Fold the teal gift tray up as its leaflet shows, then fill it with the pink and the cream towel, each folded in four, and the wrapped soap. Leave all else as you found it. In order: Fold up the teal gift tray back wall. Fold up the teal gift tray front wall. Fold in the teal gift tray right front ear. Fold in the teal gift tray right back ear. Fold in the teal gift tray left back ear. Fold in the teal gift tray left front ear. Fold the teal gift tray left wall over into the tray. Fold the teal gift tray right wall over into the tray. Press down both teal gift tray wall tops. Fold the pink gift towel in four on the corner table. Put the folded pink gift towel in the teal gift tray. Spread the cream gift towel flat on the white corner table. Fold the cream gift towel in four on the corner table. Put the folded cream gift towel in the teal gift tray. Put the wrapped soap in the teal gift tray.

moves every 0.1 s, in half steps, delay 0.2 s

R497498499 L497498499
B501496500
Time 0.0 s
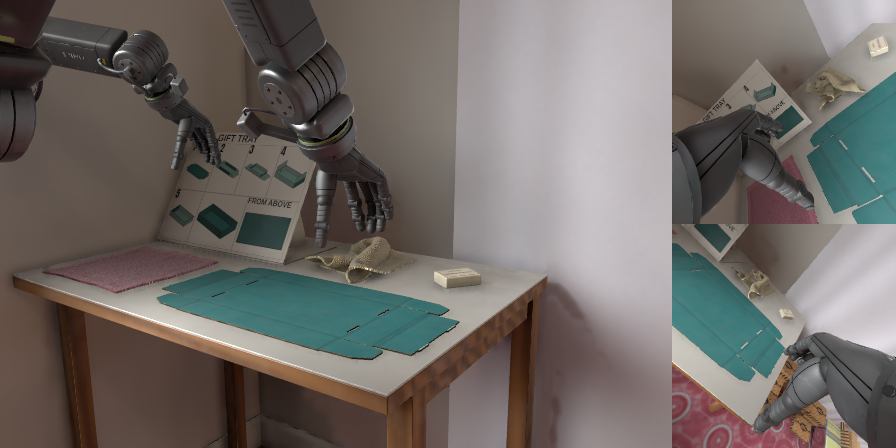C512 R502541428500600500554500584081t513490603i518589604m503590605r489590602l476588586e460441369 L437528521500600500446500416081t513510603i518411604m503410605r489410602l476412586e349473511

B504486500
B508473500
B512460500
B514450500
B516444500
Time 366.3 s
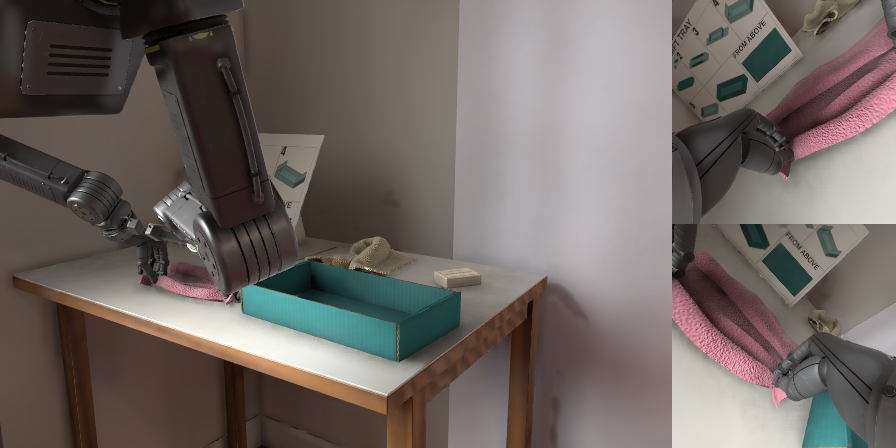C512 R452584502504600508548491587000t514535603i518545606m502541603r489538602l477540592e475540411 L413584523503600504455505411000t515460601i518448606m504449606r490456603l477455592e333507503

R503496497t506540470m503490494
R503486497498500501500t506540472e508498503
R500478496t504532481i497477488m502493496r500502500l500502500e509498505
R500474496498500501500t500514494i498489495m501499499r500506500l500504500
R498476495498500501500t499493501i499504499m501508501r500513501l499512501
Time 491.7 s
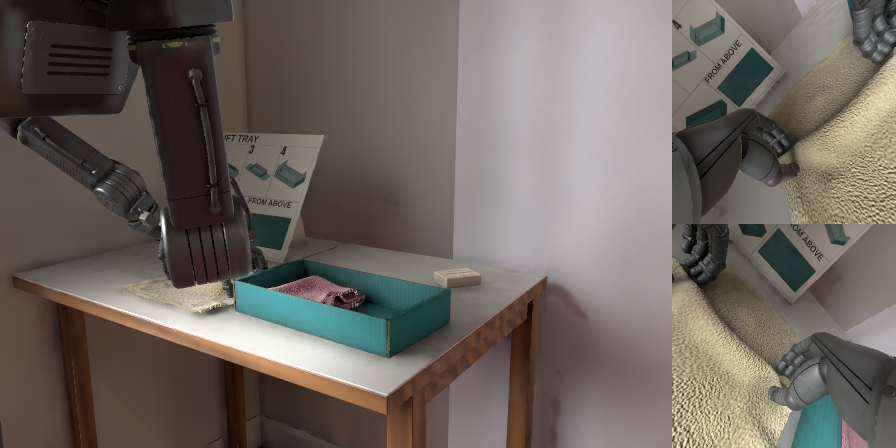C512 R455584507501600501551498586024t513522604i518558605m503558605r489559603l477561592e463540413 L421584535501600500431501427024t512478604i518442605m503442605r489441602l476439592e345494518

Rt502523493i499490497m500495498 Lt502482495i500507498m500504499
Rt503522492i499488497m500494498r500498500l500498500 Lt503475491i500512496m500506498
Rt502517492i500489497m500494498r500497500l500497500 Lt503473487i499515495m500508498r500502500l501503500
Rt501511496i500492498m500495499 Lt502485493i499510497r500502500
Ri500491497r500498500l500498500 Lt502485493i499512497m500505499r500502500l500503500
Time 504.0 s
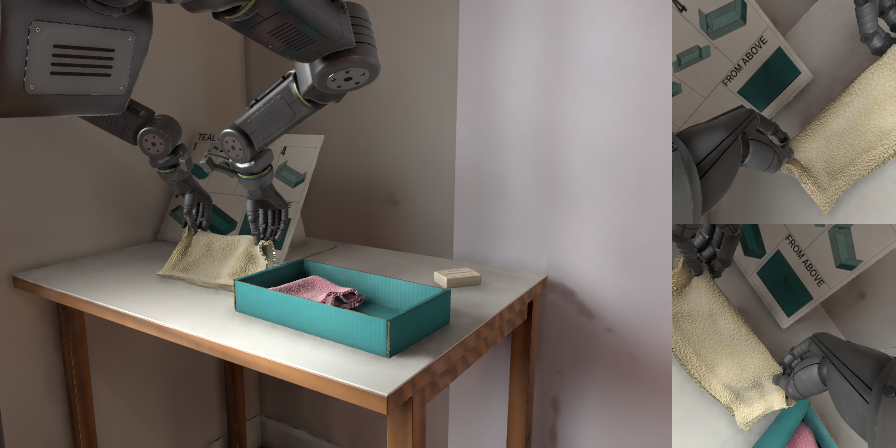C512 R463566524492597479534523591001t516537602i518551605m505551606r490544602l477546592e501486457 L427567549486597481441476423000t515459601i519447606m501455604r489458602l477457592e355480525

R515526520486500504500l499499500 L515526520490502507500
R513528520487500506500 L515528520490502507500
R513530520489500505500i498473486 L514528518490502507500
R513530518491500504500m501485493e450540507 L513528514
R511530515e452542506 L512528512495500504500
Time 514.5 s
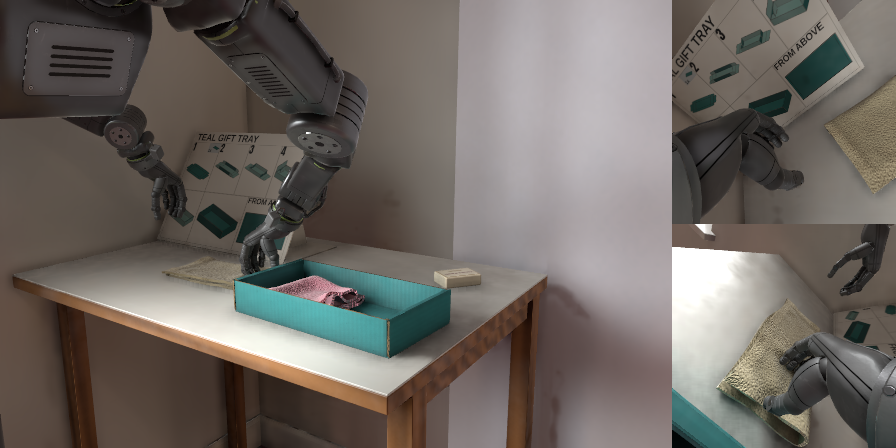C512 R463583525500600500418500557043t513513604i518568605m503569605r489567602l477568592e497506449 L411559562496600493450491414043t512488605i518433605m503432605r489432602l476431592e339476520

Rt500504499m500494500r500493500l500493500
Rt499498501m500496500r500493500l500493500
Rt499494502i500499500m500499500r500498500l500498500
Rt499489503i500504501m500502501r500503500l500504500
Rt499486502i500507501m500504501r500507500l500507500
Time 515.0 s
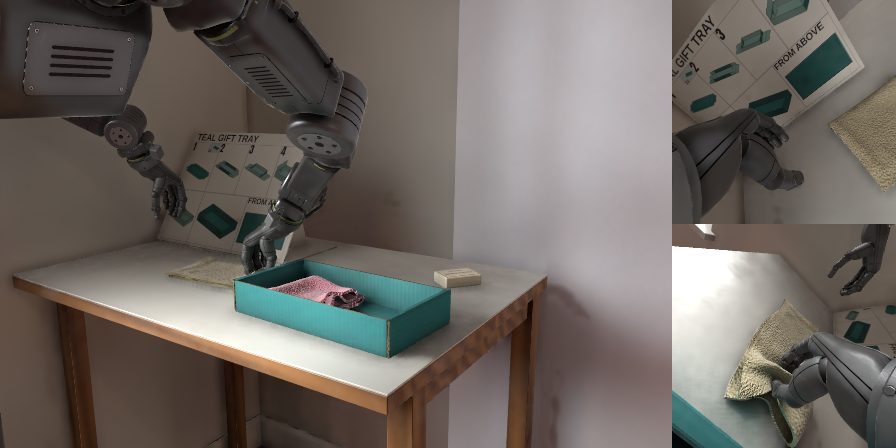C512 R463583526500600500418500557017t513529602i518557604m503560604r489558602l477559592e497506449 L411559562496600493450491414043t512488605i518433605m503432605r489432602l476431592e339476520

Rt500487502i500508501m500505501l500506500
Rt500489501i500508500
Rt500492500m500504501 L499498498
Rt500493500i500505500
Rt500499500i500500501m500500501r500499500l500499500
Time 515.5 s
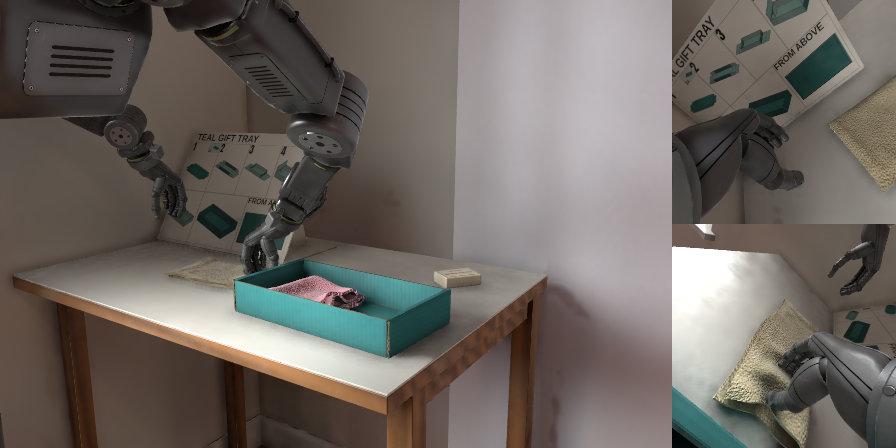C512 R463583525500600500418500557035t513516604i517563605m503564605r489565602l477566592e497506449 L411559562496600493450491414043t512488605i518433605m503432605r489432602l476431592e339476520

Rt501511499i500496500m500498500r500495500l500495500
Rt502525495i500489498m500495499
Rt503535489i500483496m500492498
Ri500485496m500491498r500496500l500496500
Rt501509497i500492499r500495500l500494500
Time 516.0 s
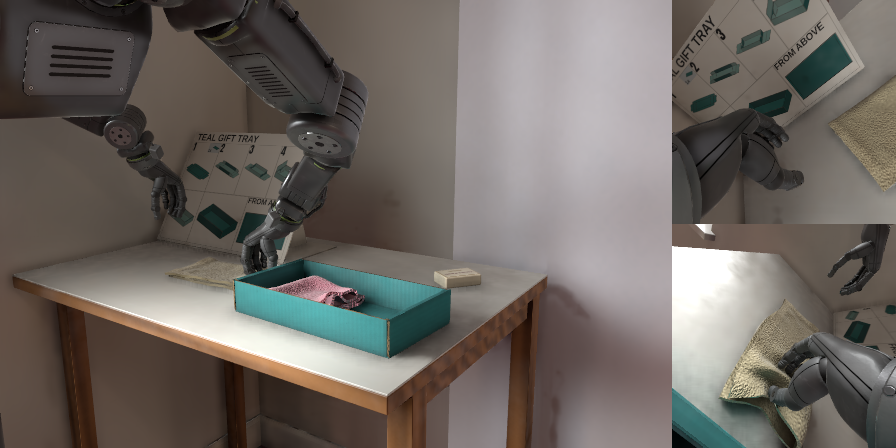C512 R463583525500600500418500557027t513522603i517561605m503563605r489561602l477563592e497506449 L410559562496600493450491414043t512488605i518433605m503432605r489432602l476431592e339476520

Rt500502500i500494499m500496500r500495500
Rt500498502i500497500m500499501r500498500l500498500
Rt499489503i500501500m500501501r500502500l500502500
Rt499484504i500504501m500503501r500504500l500504500
Rt499485503i500505501l500504500
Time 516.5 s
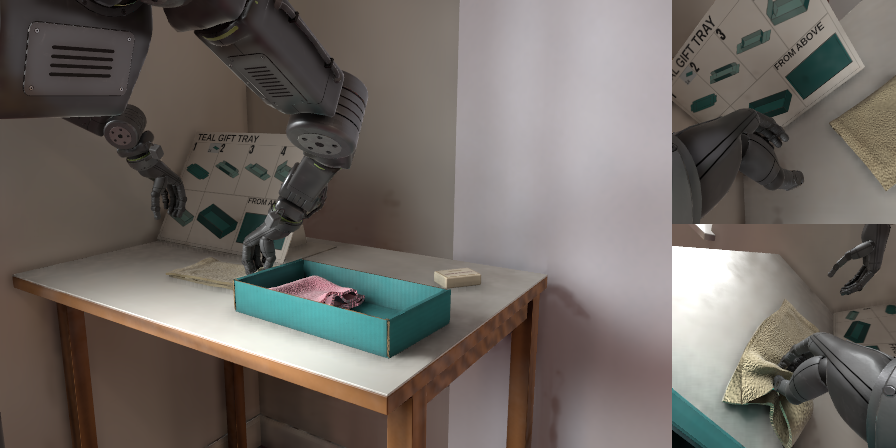C512 R463583525500600500418500557008t514535601i518554604m503556604r489556602l477557592e497506449 L410559562496600493450491414043t512488605i518433605m503432605r489432602l476431592e339476520

Rt499487502i500505501m500503501r500503500
Rt499493501i500502501m500501501r501500500l500499500
Rt500499501i500502501m500502501r500498500
Rt501511498i500497499m500499500r500495500l500495500
Rt502520494i500493498m500497499
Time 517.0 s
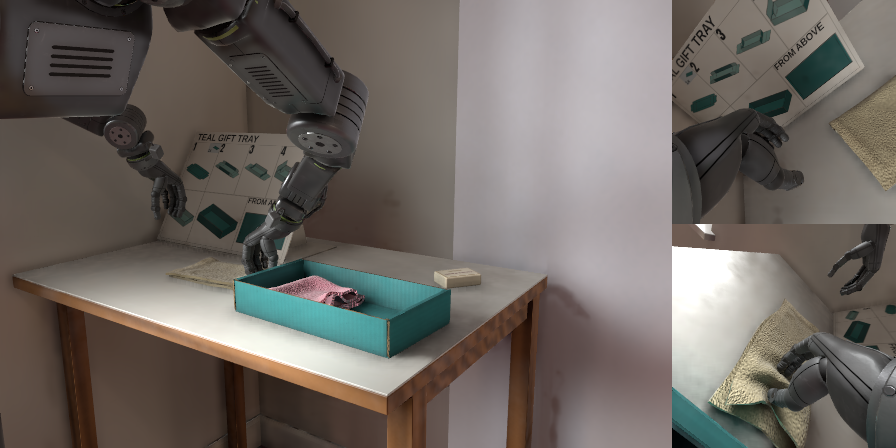C512 R463583525500600500418500557025t512520604i518557605m503558605r490559602l477560592e497506449 L410559562496600493450491414043t512488605i518433605m503432605r489432602l476431592e339476520

Rt503527490i500488497m500494499r500496500
Rt503527486i499485495m500492497l500498500
Rt502518491i499488496m500494498r500498500l500498500
Rt503521489i499485495m500493498r500497500l500497500
Rt503519490i500486495
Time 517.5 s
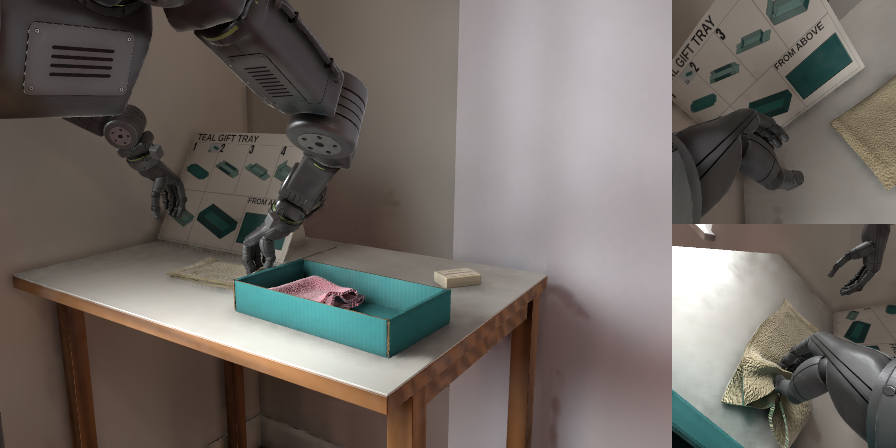C512 R463583525500600500418500557003t513538600i517552604m503554603r489553602l477555592e497506449 L410559562496600493450491414043t512488605i518433605m503432605r489432602l476431592e339476520

Rt504525484i500481492m501490497r500497500l500497500
Rt504524486i500481493r500497500
Rt505529480i500478490m501488496
Rt506530479i500477490r500498500l500498500
Rt506531477i500476489m500487495r500498500
Ri500475489
Rt506531476i500475488m501486494r500498499l500499500
Rt506532476i500474488r500498499l500499500
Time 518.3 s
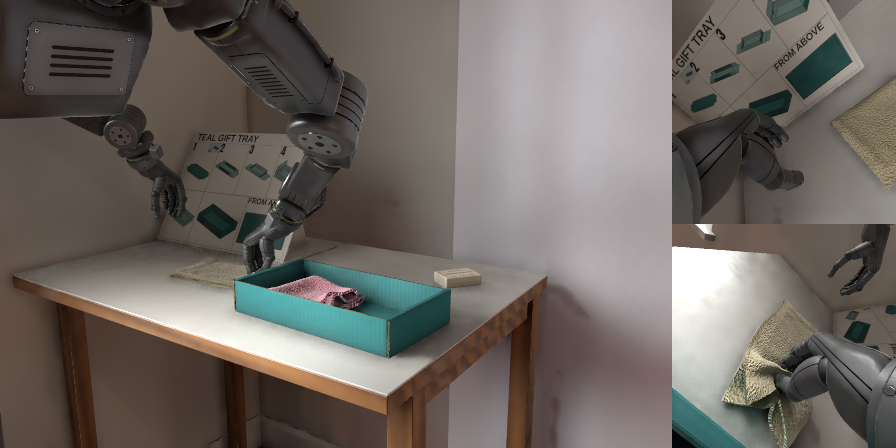C512 R463583525500600500418500557001t513539601i517553605m502552605r489549603l477550592e497506449 L410559562496600493450491414043t512488605i518433605m503432605r489432602l476431592e339476520

Rl500499500
Rr500498500
Rl500499500
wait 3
R500496496m501486494
R498488496e504488505
R497474497e511480506
R496462500t506533475e518474505
R493452499e521472504
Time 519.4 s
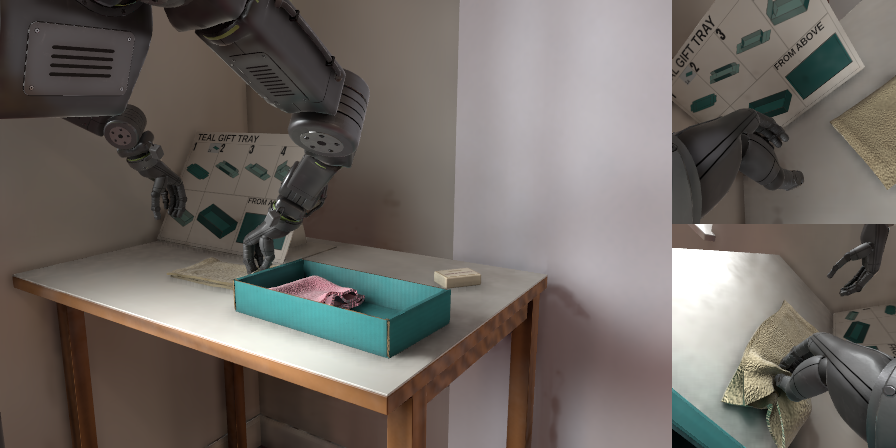C512 R463582525500600500418500557001t514539601i517553605m504552605r489547602l477548592e497506449 L411559562496600493450491414043t512488605i518433605m503432605r489432602l476431592e339476520

R493448499i500473487e523470503
R491446500501500502500
R491444500502500504500l500499500
R489446500502502505500
R489446500503502507500
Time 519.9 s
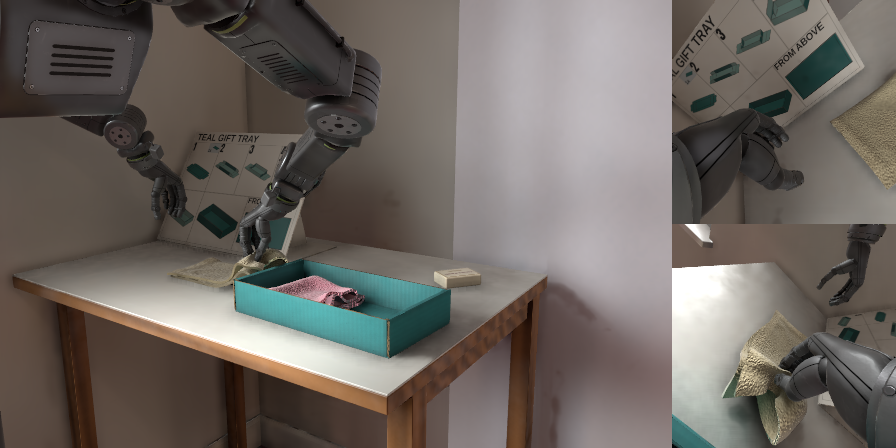C512 R461573526500600501418500557001t514539601i517553605m504552605r489547602l477548592e502500450 L411559562496600493450491414043t512488605i518433605m503432605r489432602l476431592e339476520

R487448501506502508500r500499500
R487450501506502508500m500485494
R487458499506502508500
R488470499
R495482498i500473487m500485493
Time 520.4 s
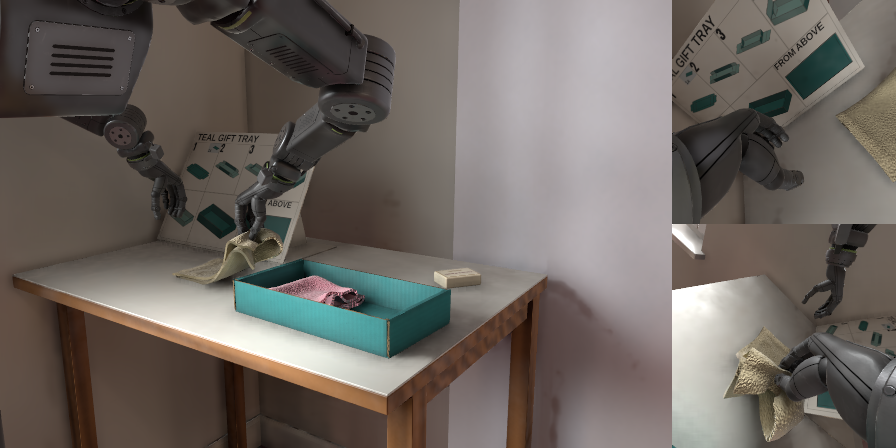C512 R459563527495600504418494558001t514539601i517553605m504552605r489546603l477547592e506496449 L411559562496600493450491414043t512488605i518433605m503432605r489432602l476431592e339476520

Rt506534475r501499500
R499494498501500502500
hold
Rt506534474i499472486r500498499l500499500
hold
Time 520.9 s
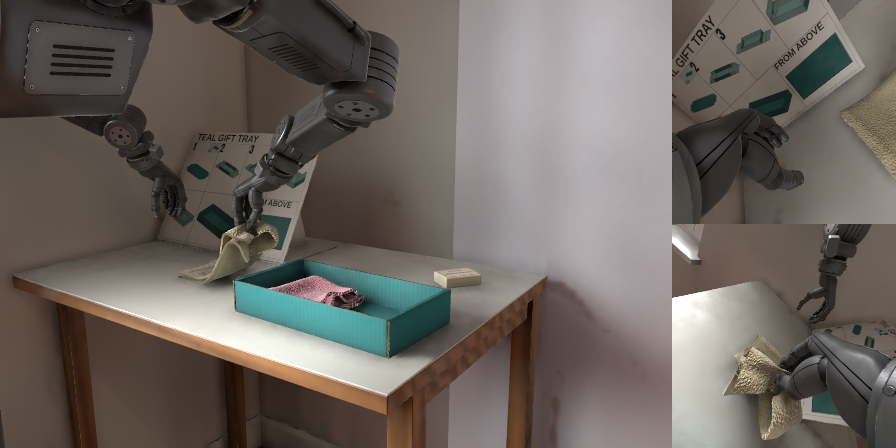C512 R458560527493600505419492558001t514539601i517553606m505552606r490546603l477547592e508495448 L410559562496600493450491414043t512488605i518433605m503432605r489432602l476431592e339476520

hold
R501494497
R501486497
R500478496
R500468496e511476504
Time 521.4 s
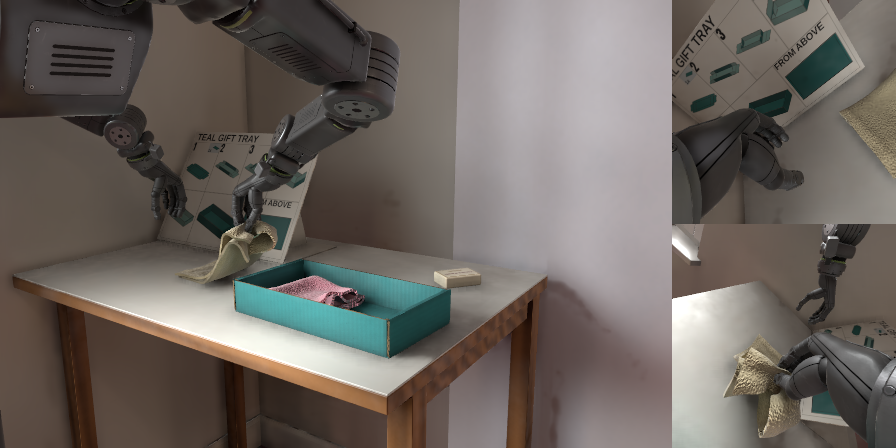C512 R458560527493600505419491558001t514539601i518553606m505552606r490545602l477546592e508495448 L410559562496600493450491414043t512488605i518433605m503432605r489432602l476431592e339476520

R499458494
R499448494
R499438492
R500430489
R499424487
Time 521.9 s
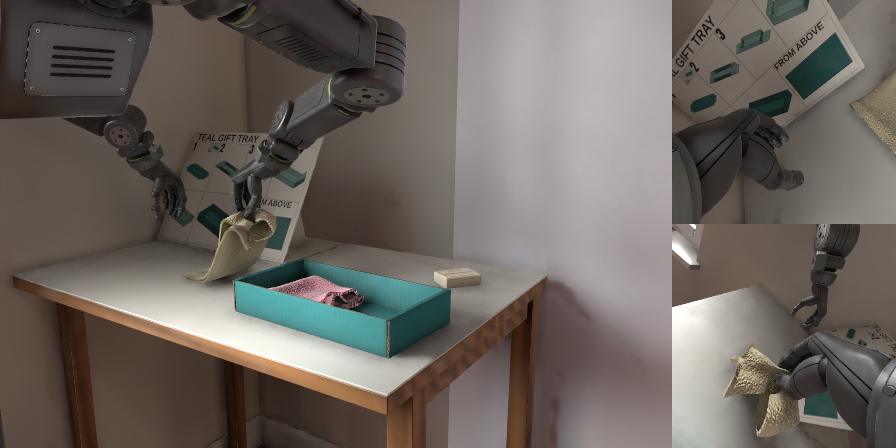C512 R458554527493600505419491558001t514539601i518553606m505552606r490545602l477546592e510490448 L410559562496600493450491414043t512488605i518433605m503432605r489432602l476431592e339476520

R500422485
R502422484
R504426479499502498500e522452490
R508430473497504497500e522448490
R515432465496506495500e527448482
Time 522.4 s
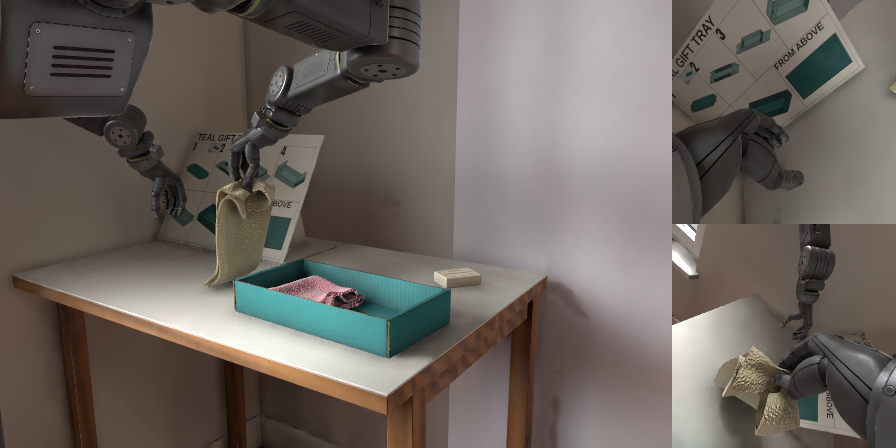C512 R458538525493600505419491558001t514539601i518553606m505552606r490545602l477546592e515482447 L410559562496600492450491414043t512488605i518433605m503432605r489432602l476431592e339476520

R526434456496506495500e535446469
R537438444495506493500
R546444436495508493500
R551456433493508494500
R554468434493506494500
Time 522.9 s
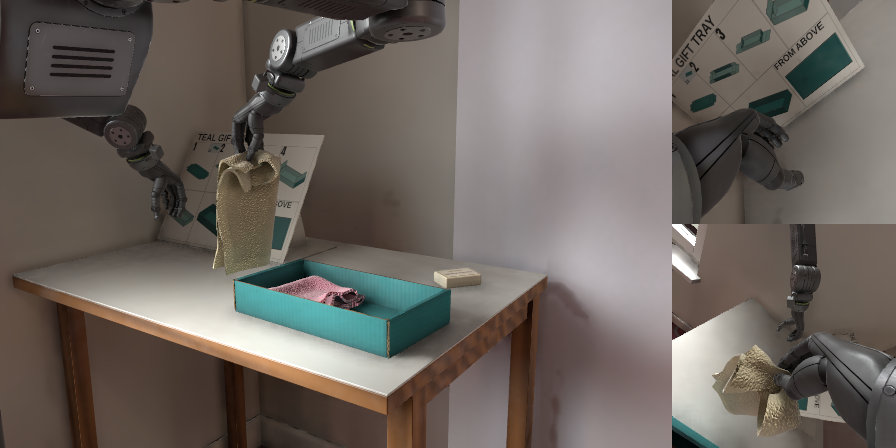C512 R462525517497600503421496561001t514539601i518553606m505552606r490545602l477546592e521472442 L410559562496600492450491414043t512488605i518433605m503432605r489432602l476431592e339476520

R554480434494504496500
R555488436
R558494437
R559496437e530496430
R561496436
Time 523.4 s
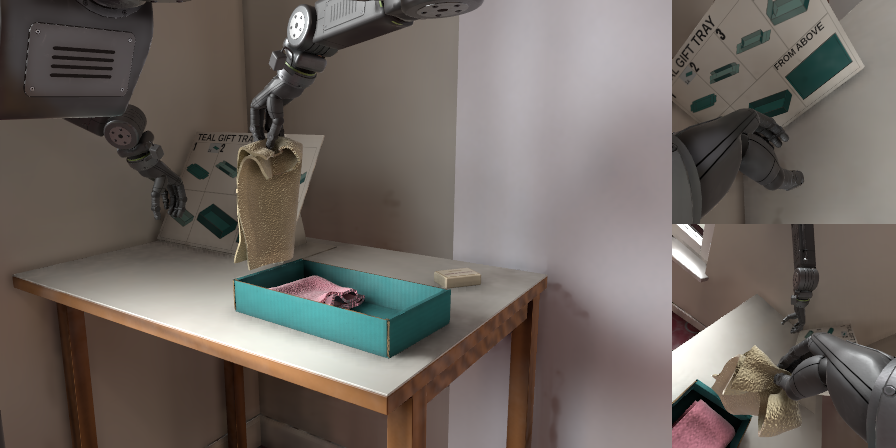C512 R473520504500600500423500564001t514539601i518553606m505552606r490545602l477546592e529466429 L411559562496600492450491414043t512488605i518433605m503432605r489432602l476431592e339476520

R561496436
R564496437
R564498437
R565498439
R565498439
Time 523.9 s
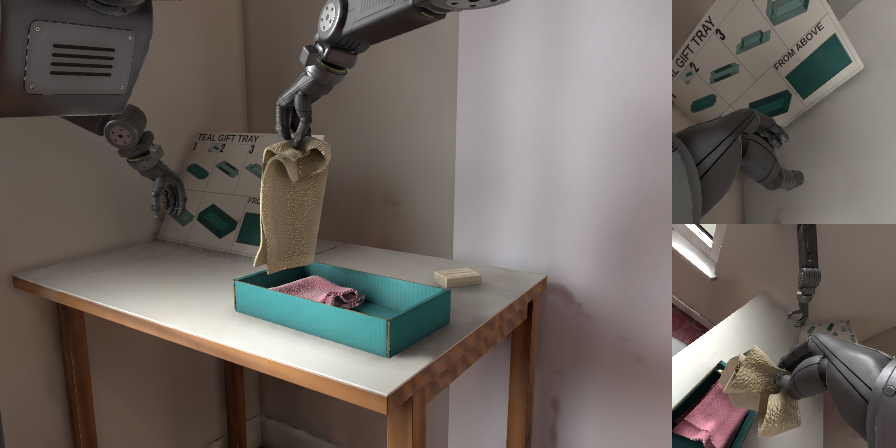C512 R485519492500600500423500564001t514539601i518553606m505552606r490545602l477546592e535466414 L411559562496600493450491414043t512488605i518433605m503432605r489432602l476431592e339476520

R567498440
R567500440
R569502439e503498427
R571504438e499496428
R571506438
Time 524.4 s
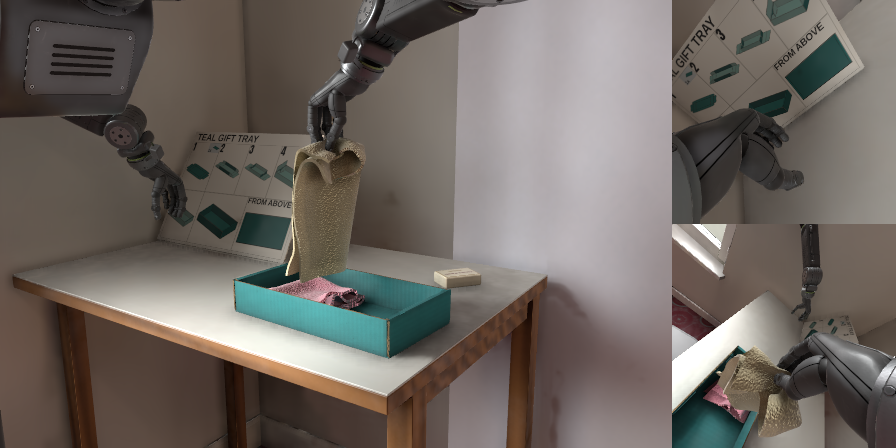C512 R498519480500600500423500564001t514539601i518553606m505552606r490545602l477546592e537468398 L411559562496600493450491414043t512488605i518433605m503432605r489432602l476431592e339476520

R569510439
R566514442
R562516446
R554516454
R544520461
